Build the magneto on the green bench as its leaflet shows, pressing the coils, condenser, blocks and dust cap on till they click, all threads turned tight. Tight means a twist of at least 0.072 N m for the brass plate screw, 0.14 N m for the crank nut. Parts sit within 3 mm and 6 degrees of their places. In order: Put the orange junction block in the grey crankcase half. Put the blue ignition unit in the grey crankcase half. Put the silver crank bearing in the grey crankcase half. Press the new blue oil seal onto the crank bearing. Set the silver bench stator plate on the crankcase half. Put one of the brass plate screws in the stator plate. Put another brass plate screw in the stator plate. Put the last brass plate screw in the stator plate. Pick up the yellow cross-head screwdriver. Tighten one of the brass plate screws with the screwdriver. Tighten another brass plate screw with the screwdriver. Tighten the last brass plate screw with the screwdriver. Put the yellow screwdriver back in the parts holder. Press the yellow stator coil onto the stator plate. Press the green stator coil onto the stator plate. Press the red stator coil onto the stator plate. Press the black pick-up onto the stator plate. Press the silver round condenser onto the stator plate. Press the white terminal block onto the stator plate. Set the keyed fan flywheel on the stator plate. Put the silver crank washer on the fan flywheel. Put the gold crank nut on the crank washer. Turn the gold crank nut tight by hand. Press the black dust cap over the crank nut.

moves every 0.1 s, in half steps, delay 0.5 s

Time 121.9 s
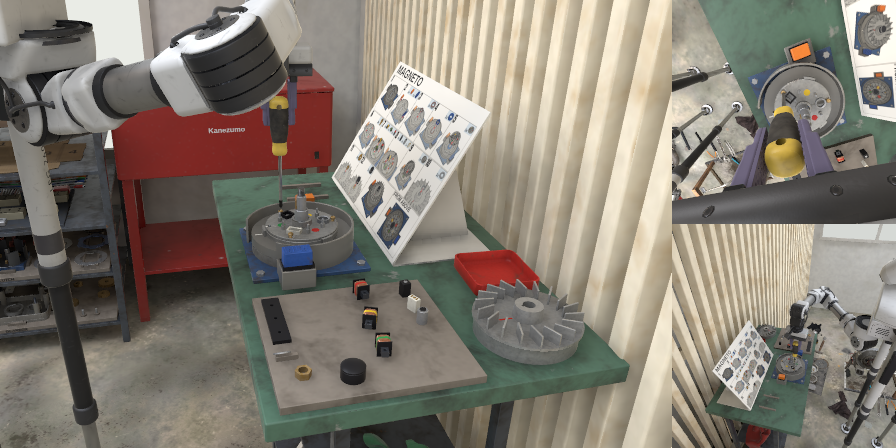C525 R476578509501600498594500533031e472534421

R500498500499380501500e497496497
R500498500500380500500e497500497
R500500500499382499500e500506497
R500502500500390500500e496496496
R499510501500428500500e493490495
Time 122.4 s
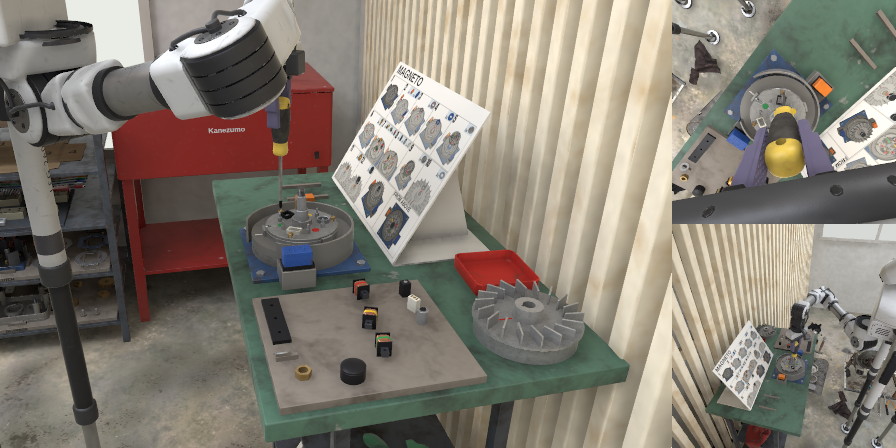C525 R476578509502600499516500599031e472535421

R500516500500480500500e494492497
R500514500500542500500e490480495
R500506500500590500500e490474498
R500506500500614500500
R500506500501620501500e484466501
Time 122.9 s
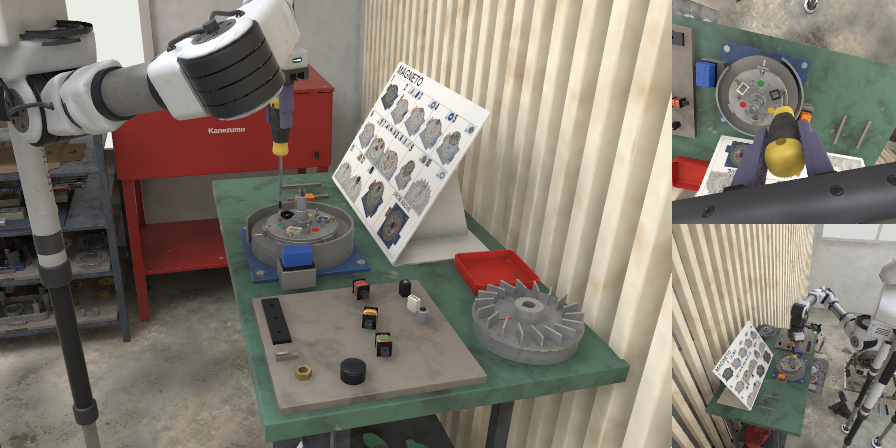C525 R476578509501600501430500571031e471535419

R500506500501622501500e493482501
R500506500501622501500e503502503
R501506501501620501500e501498504
R501506501501620501500e503504503
R499506501501620499500e501500501
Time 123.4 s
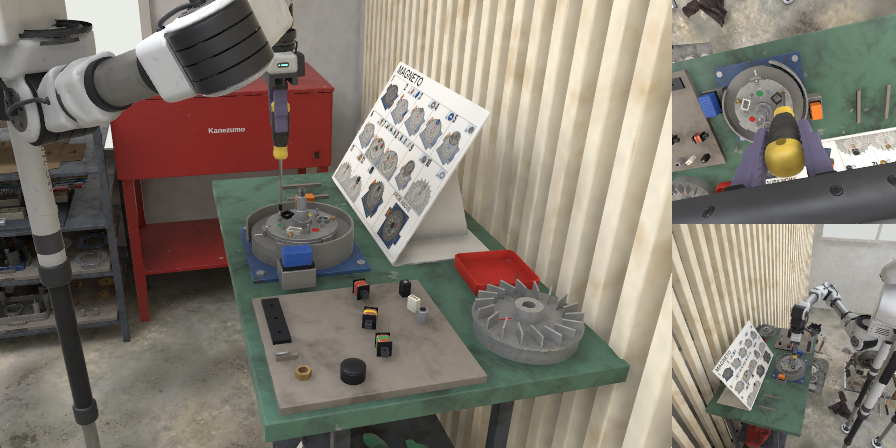C525 R476579509502600499494501600031e468527419

R499506501501622499500e503506500
R500506500503622500500e501506499
R501506501503622500500e500504497
R501506501503620500500e502508496
R501506501501620499500e499500499
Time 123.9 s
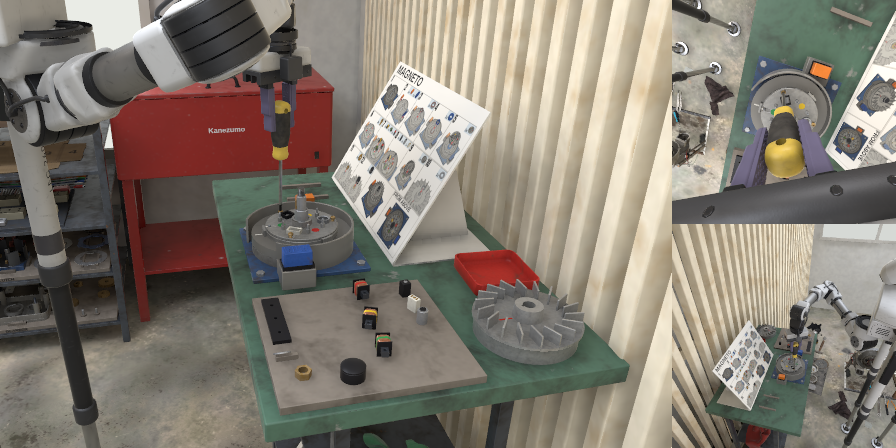C525 R476579509501600497585501553031e468526421

R501506501501622499500e502508496
R501506501501622499500e499504496
R501504501501620499500e497504494
R501504501501620499500e497504494
R501504501501622499500e499506493
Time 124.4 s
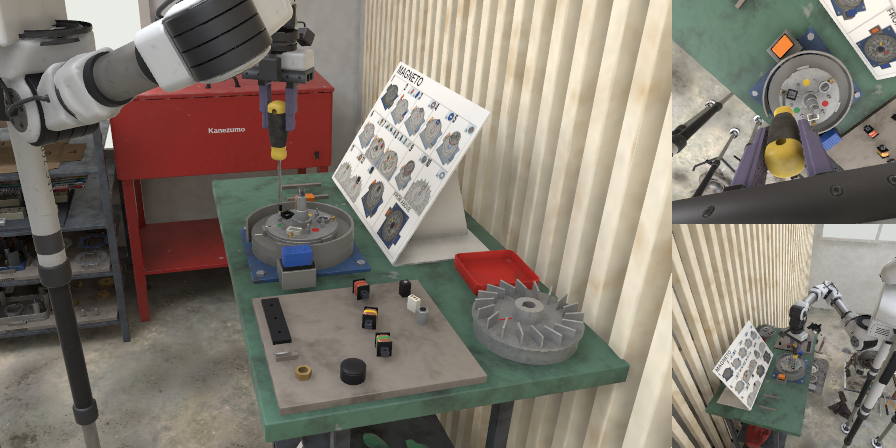C525 R476579509499600497587499451031e468526421

R501504501501622499500e502512493
R503504500501622499500e496502493
R503504500501612499500e495500494
R501504501501574499500
Re501504499
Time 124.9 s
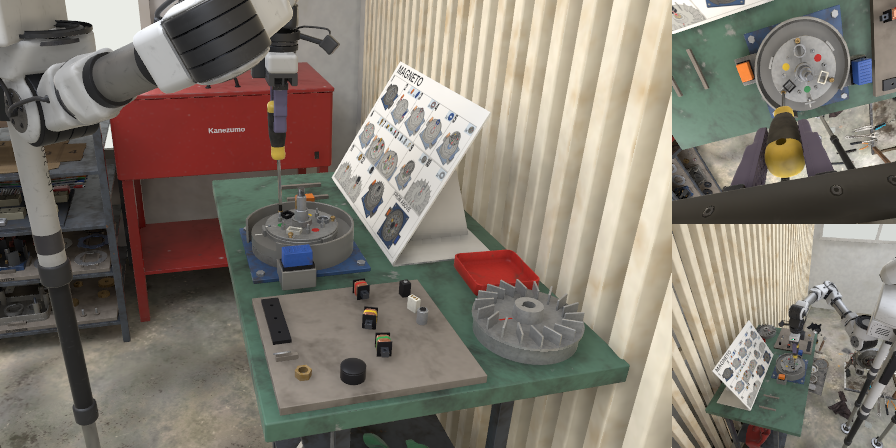C525 R476579509498600499499499400031e468526420

hold
hold
R501496499
R501488499500494500500
R501486501500454500500
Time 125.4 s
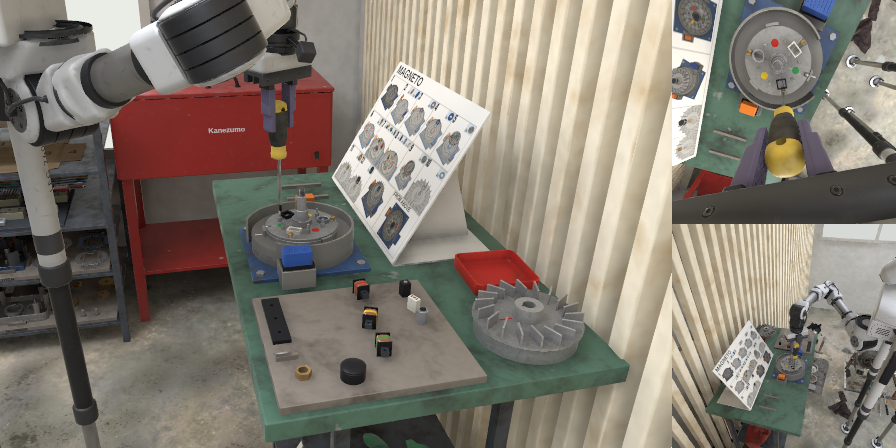C525 R476579509498600500431499428031e467526419

R500492500500410500500
R500500500500386500500e529558508
R500502500500382500500e519536509
R500500500500382500500e511518509
R500498500500382500500e501496504
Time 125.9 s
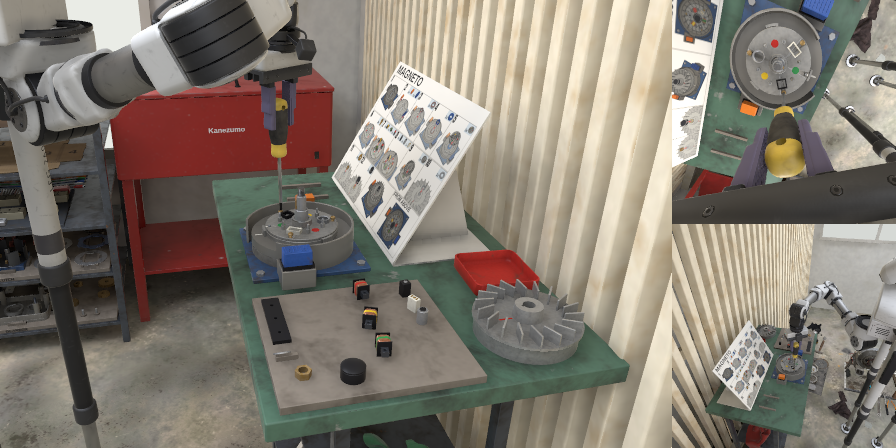C525 R476578509498600500441499419031e468528419

R500500500500382500500e503500503
R500500500500382500500e500494503
R500500500500382500500e500496503
R500500500500380500500e500498500
R500500500501380499500e496494496
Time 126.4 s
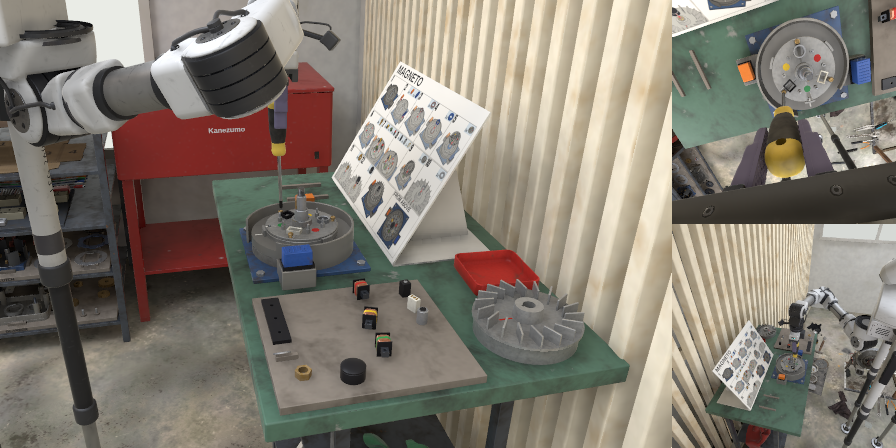C525 R476578509498600498540499408031e472535421

R500500500500382500500e500502497
R500498500500382500500e497496497
R500500500500382500500e499502499
R500500500500382500500e497500497
R500500500500380500500e501510499
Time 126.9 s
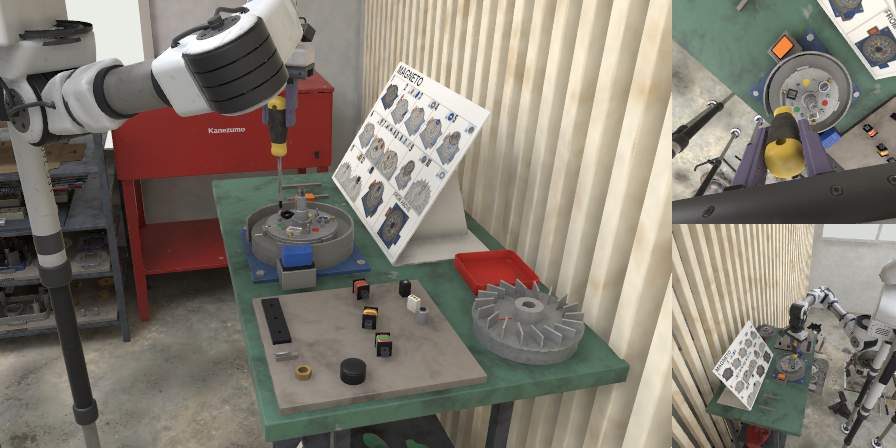C525 R476578509500600498600500491031e472534421

R500498500500380500500e500504497
R500500500500382500500e497498497
R500500500499382499500e500504497
R500500500499380499500e497498497
R500500500500380500500e499504499
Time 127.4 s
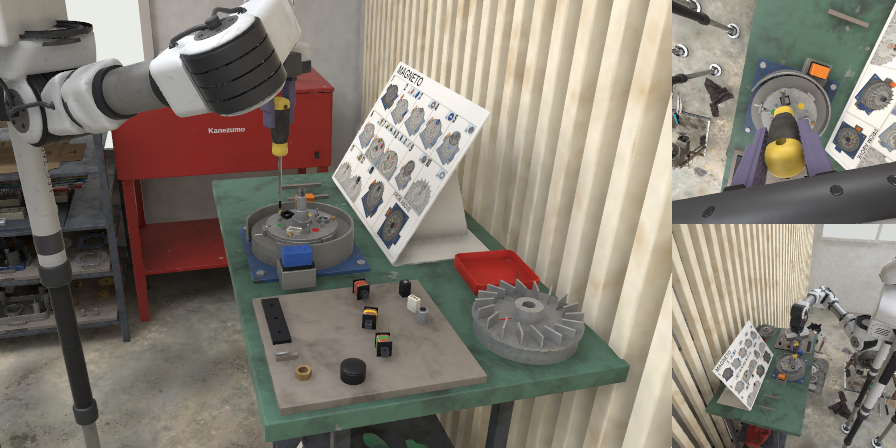C525 R476578509502600499556500583031e472535421

R500500500500390500500e496498496
R500508500500430500500e497498497
R500516500500480500500e496496496
R500514500500542500500
R500506500500590500500e489472500
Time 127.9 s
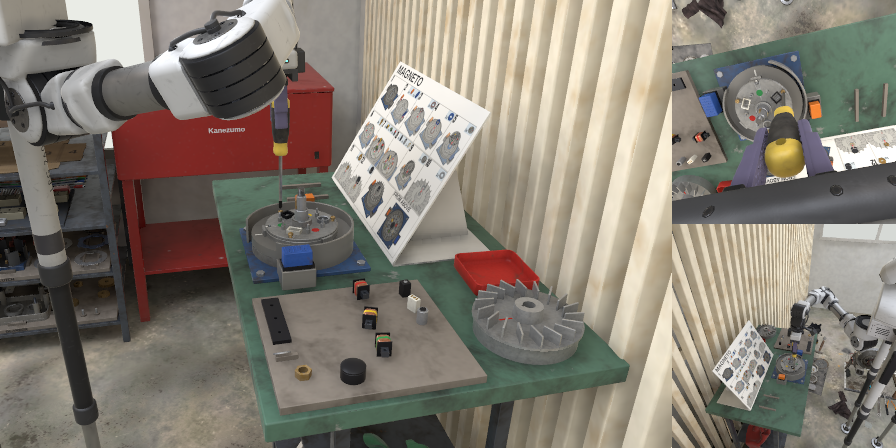C525 R476578509502600500453501589031e471536420

R500506500500614500500
R500506500500620500500
R500506500501622501500e494482503
R500506500501622501500e501498504
R500506500501620501500e504504504
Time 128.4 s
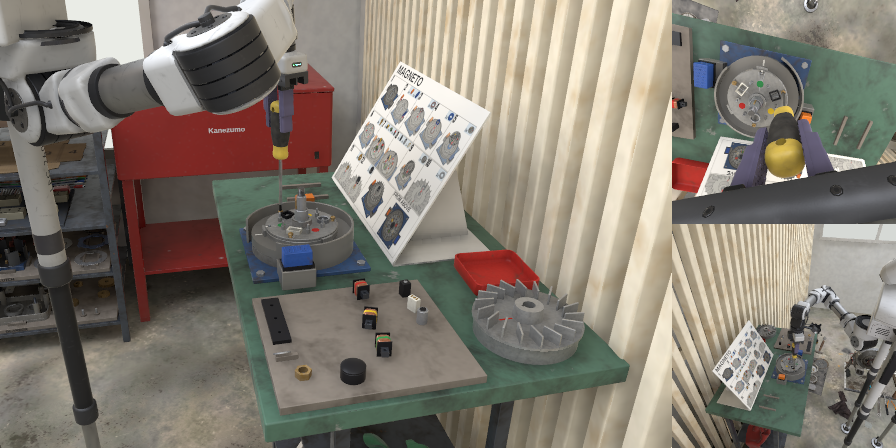C525 R476579509502600500454501589031e470532419

R500506500501620501500e504506502
R499506501503620500500e501502501
R499506501503622500500e503506503
R500506503503622500500e500500500
R501506501503620500500e501506499
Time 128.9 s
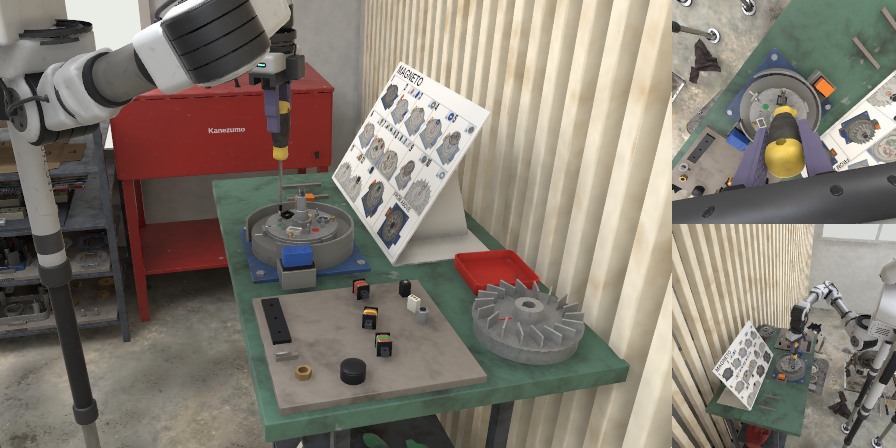C525 R476579509502600498555501583031e468526420

R501506501503620500500e500506497
R501506501503622500500e499506496
R501506501503622500500e502510496
R500504503501622499500e497502494
R500504503501620499500e500508494
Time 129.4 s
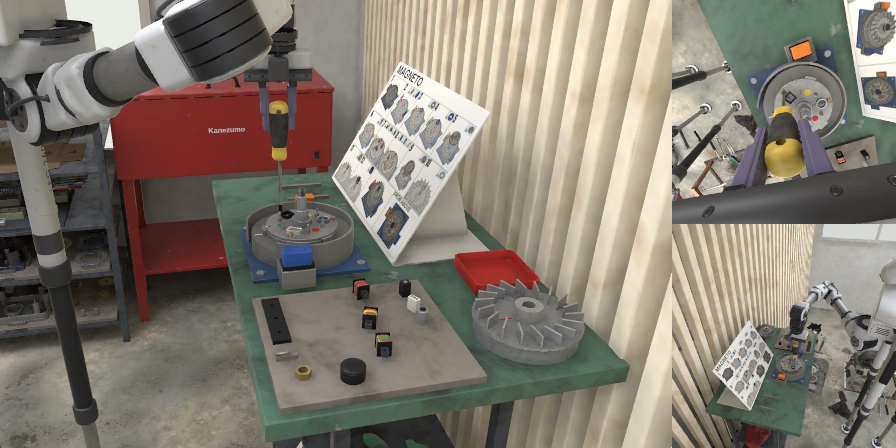C525 R476580509500600496600500492031e468526421

R501504501501620499500e496502493
R501504501501622499500e498504491
R501504501501622499500e498506491
R501504501501620499500e495500494
R503504500501612499500e492494494
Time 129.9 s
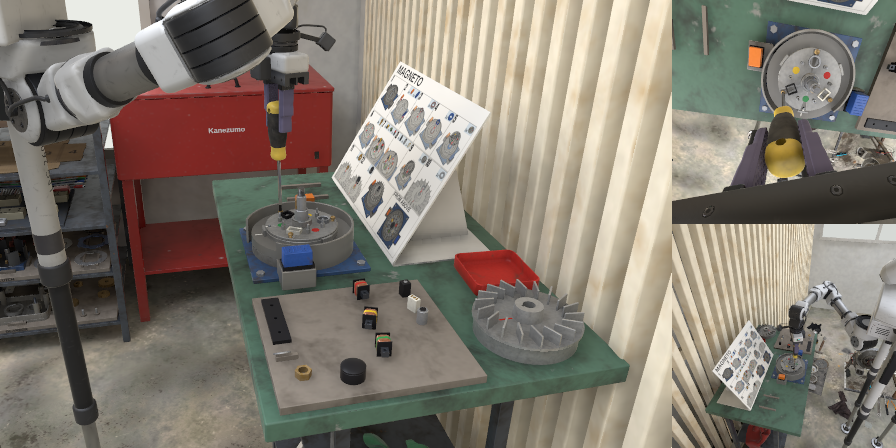C525 R476580509498600497540498409031e468526421

R503504500501574499500
hold
hold
hold
R501496501501502499500
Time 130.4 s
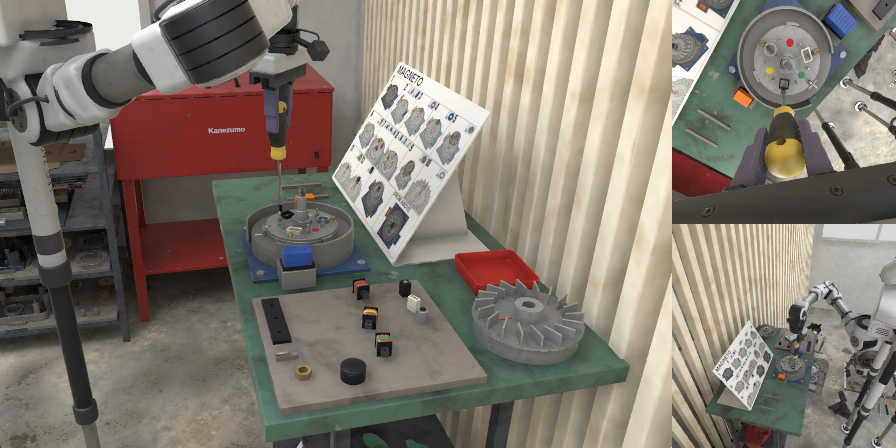C525 R476580509498600500441499419031e467526419

R500488500501494499500
R500486500501454499500e513524502
R500494500499410499500e527548505
R501500501500388500500
R500500500500382500500e524544511
R500498500500382500500e512518508
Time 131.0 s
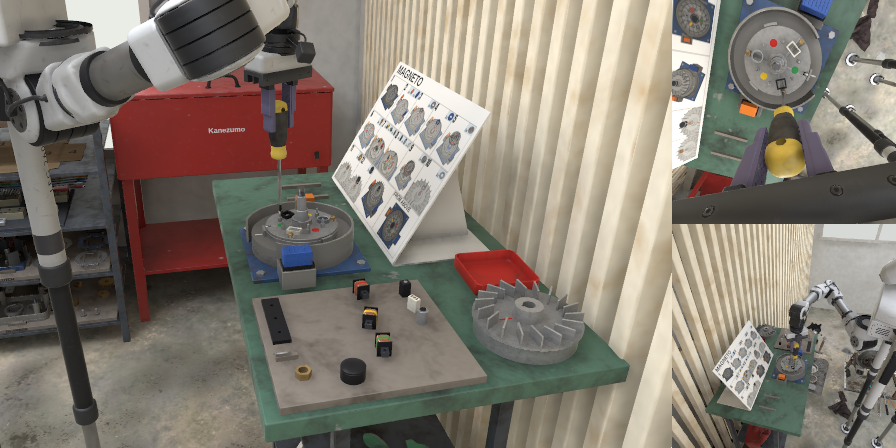C525 R476579509498600501432499426031e466525419

R499500499499382499500e503496506
R501502499499382499500e501498504
R500500500500382500500e499494501
R500500500500382500500e501500501
R500498500500380500500e499494499
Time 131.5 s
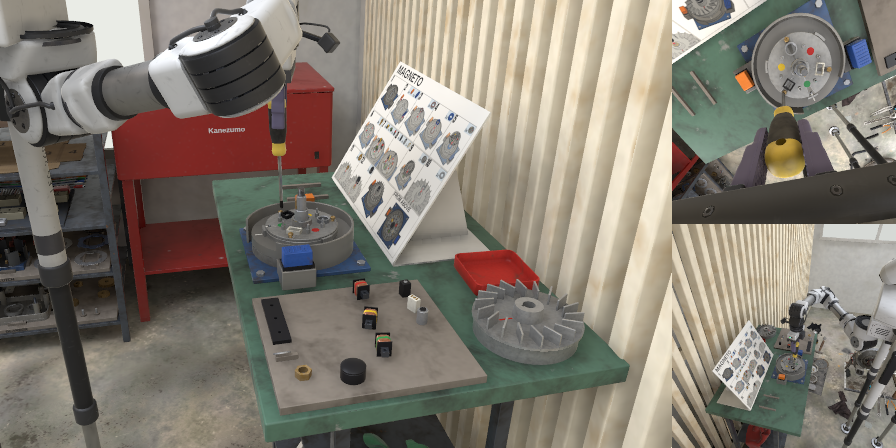C525 R476578509498600499520500402031e472535421

R500500500500380500500e499498499
R500500500500382500500e500502500
R500500500500382500500e501506499
R500500500500380500500e500504497
R500500500500380500500e496496496
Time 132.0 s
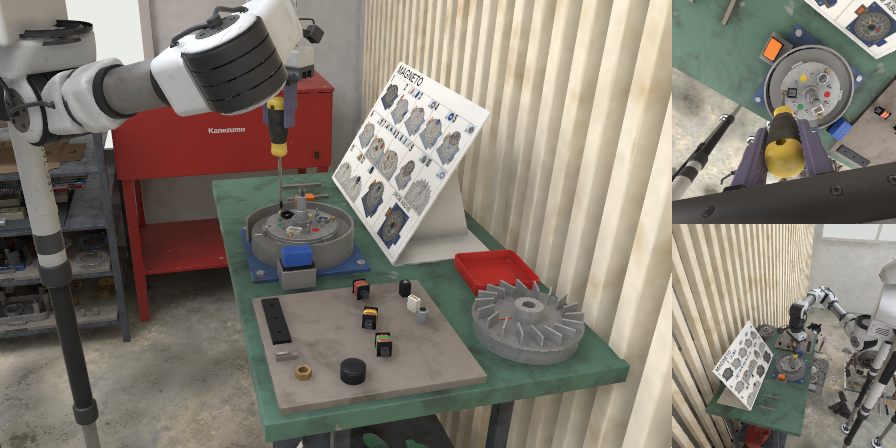C525 R476578509500600498595499470031e472534421

R500500500500382500500e499504499
R500498500499382499500e497498497
R500500500499382499500e503510500
R500498500500382500500e499502499
R500500500499380501500e500504497
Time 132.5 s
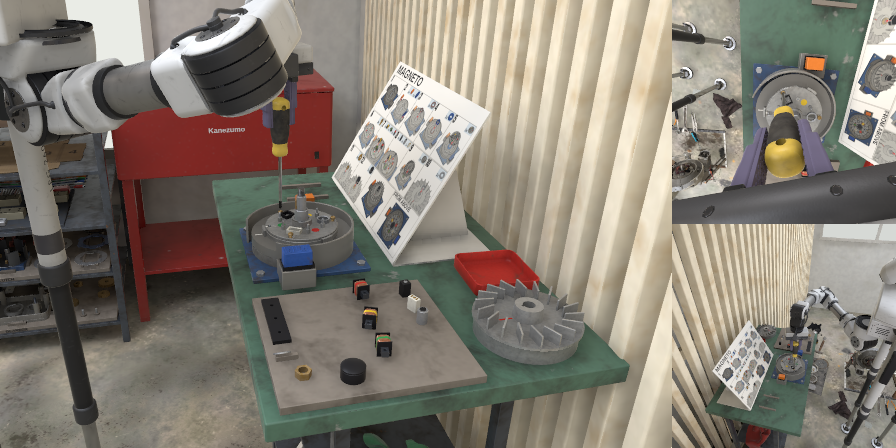C525 R476578509501600498572500570031e472535421

R500500500500380500500e497500497
R499502501500388500500e499502496
R500510500500430500500e495494494
R500516500500480500500e492486494
R500514500500542500500e487474495
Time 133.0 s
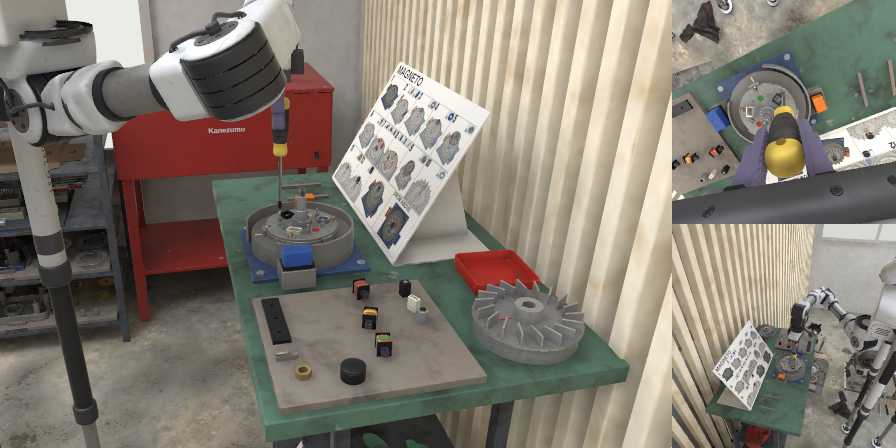C525 R476578509502600500474501596031e472536420

R500506500500590500500e489470500
R500506500500616500500
R500506500500620500500e490474501
R500506500500620500500e494484503
R500506500501620501500e503502503
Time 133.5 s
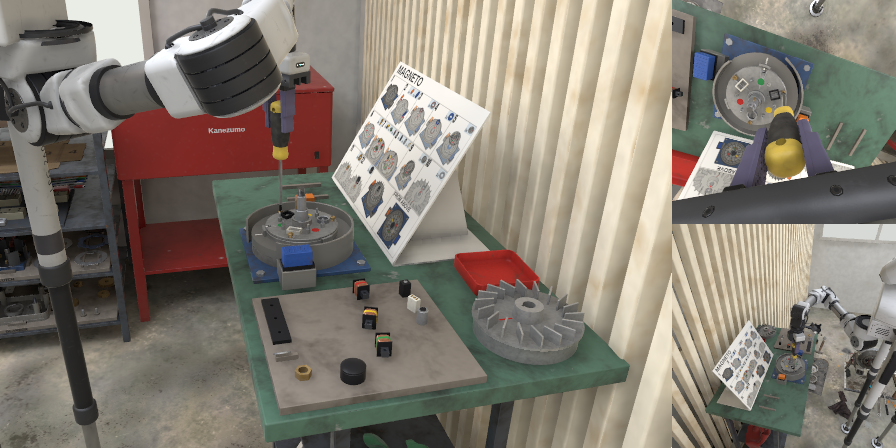C525 R476580509501600501437500578031e470533419

R500506500501622501500e501498501
R500506500501622501500e503504500
R500506500501622501500e503506500
R499506501501620501500e501502501
R500506503503620500500e504508502
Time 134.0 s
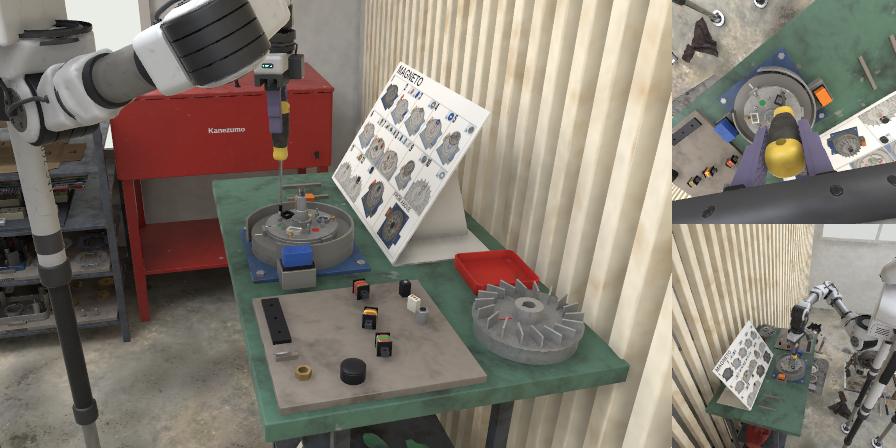C525 R476580509502600498536501593031e468527420

R500506503501622499500e500500500
R501506501503622500500e500504497
R501506501503622500500e495498494
R501506501503620500500e499506496
R500506503501620499500e497502494
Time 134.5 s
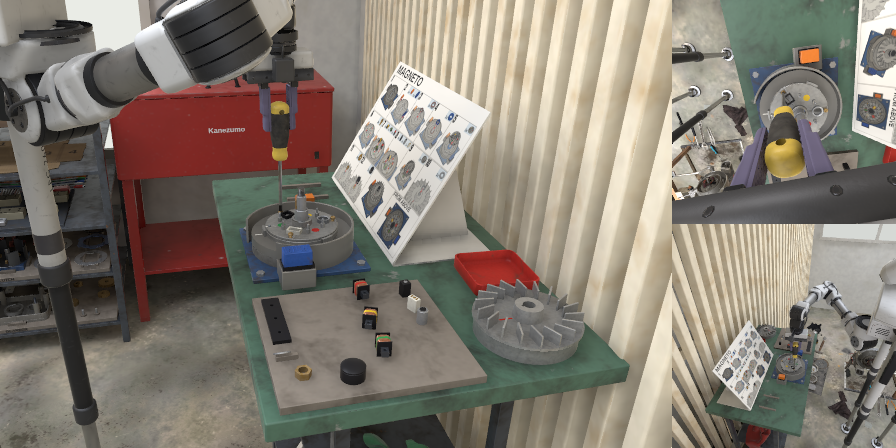C525 R476580509501600497599500513031e468526421

R501506501501622499500e499506493
R501506501501622499500e500510492
R501506501501622499500e498506491
R501506501501622499500e500512492
R501506501501620499500e496504493
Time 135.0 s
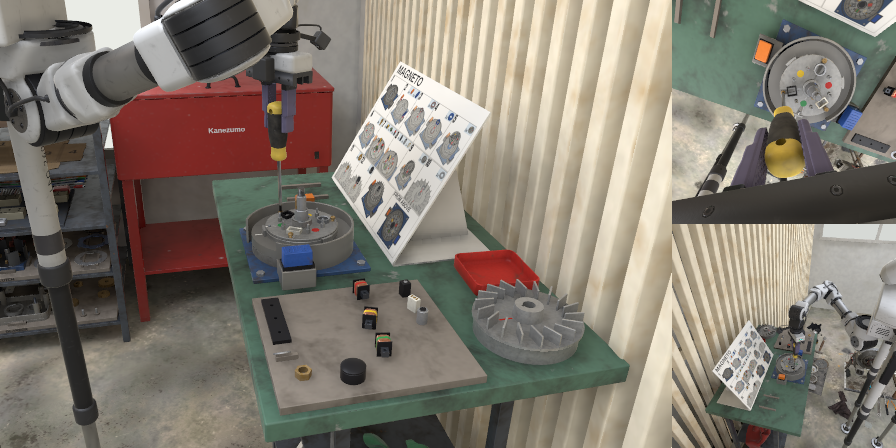C525 R476580509498600497559499419031e468526421

R501506501501612499500e496502493
R501504501501574499500e499504496
hold
hold
R503504500501502499500
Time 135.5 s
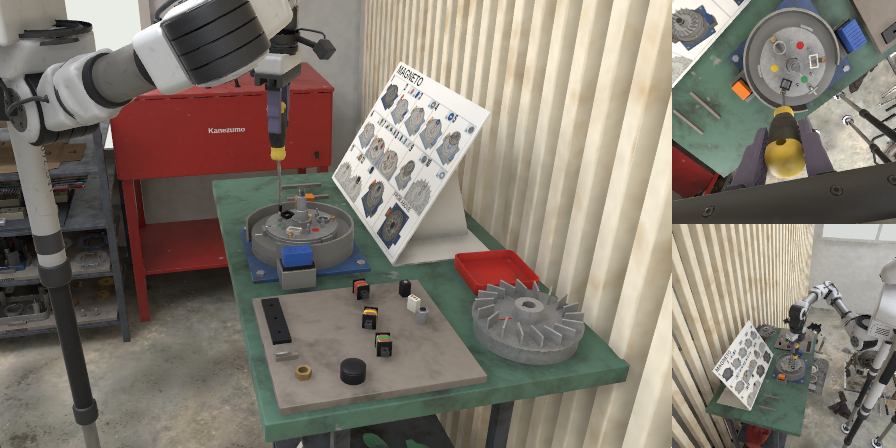C525 R476580509498600499457498410031e468527420

hold
R501496501
R501488501500494497500
R500486500501454499500
R499492499500410500500
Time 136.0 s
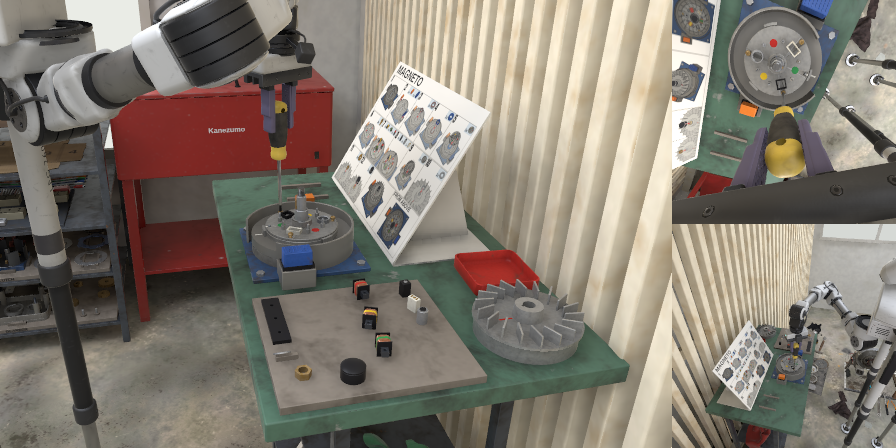C525 R476580509498600500431499428031e467527419

R500500500500386500500e529558508
R501502501500382500500e521538511
R500500500500382500500e511518509
R499498499499382499500e501494504
R500500500499382499500e503498503
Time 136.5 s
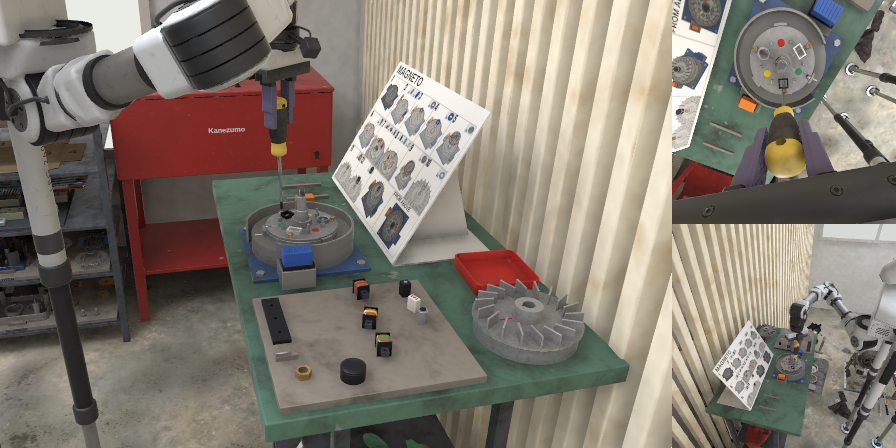C525 R476578509498600500457500410031e469530419

R501500499500382500500e499494501
R501500499500380500500e499496501
R500500500500380500500e500498500
R499500501500382500500e499494501
R500500500500382500500e501504501
